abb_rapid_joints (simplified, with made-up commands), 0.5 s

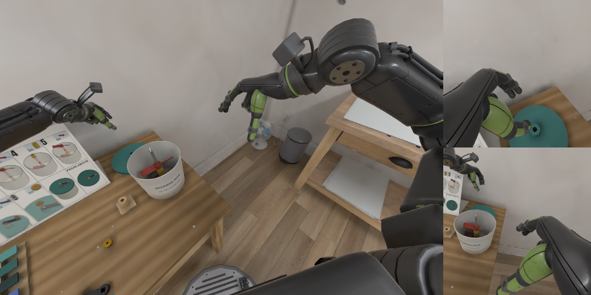R joints 97 65 -63 130 91 -70 60, 394 -135 396, 0 39 -92, 95 28 12, 96, tips 15 -12 123, 24 105 124, 6 106 125, -10 40 66, -22 39 59. L joints 96 44 -100 74 61 -47 77, 703 283 251, 28 -27 -92, -88 -45 -14, 50, tips 15 -15 124, 24 -79 125, 6 -79 126, -10 -40 66, -21 -39 60. Torso joints 472. Base. Camera 102 -21 622, 68 -18 -72, -25 -97 0
T_ROB_R: MoveAbsJ [96.5,64.8,-62.8,129.6,90.7,-70.3,59.7], v10, fine, tool0;
T_ROB_R: g_MoveTo 96.0;
T_ROB_R: Set_thumb [15.1,-12.3,123.0];
T_ROB_R: Set_index [23.9,105.4,124.4];
T_ROB_R: Set_middle [6.1,106.3,125.3];
T_ROB_R: Set_ring [-9.7,40.2,66.3];
T_ROB_R: Set_little [-21.6,38.7,59.4];
T_ROB_L: MoveAbsJ [96.1,43.9,-100.2,73.5,60.9,-46.9,77.4], v10, fine, tool0;
T_ROB_L: g_MoveTo 49.7;
T_ROB_L: Set_thumb [14.9,-14.6,124.4];
T_ROB_L: Set_index [23.5,-79.1,125.3];
T_ROB_L: Set_middle [6.0,-79.4,125.6];
T_ROB_L: Set_ring [-9.7,-39.8,66.1];
T_ROB_L: Set_little [-21.5,-39.3,59.6];
Set_torso [472.1];
Set_base [0.0,0.0,0.0];

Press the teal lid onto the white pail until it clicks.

T_ROB_R: MoveAbsJ [96.5,64.9,-62.9,129.7,90.6,-70.2,59.7], v10, fine, tool0;
T_ROB_R: Set_thumb [14.9,-12.0,123.1];
T_ROB_R: Set_index [23.1,105.6,124.3];
T_ROB_R: Set_ring [-9.6,40.4,66.5];
T_ROB_R: Set_little [-21.5,38.7,59.3];
T_ROB_L: MoveAbsJ [82.7,40.7,-101.7,65.4,52.1,-33.2,83.1], v300, fine, tool0;
T_ROB_L: g_MoveTo 51.3;
T_ROB_L: Set_thumb [15.1,-13.4,124.4];
T_ROB_L: Set_index [23.5,-79.9,125.3];
T_ROB_L: Set_middle [6.0,-80.0,125.6];
T_ROB_L: Set_ring [-9.8,-39.7,66.0];
T_ROB_L: Set_little [-20.9,-39.4,59.1];
Set_base [-0.1,0.0,0.0];
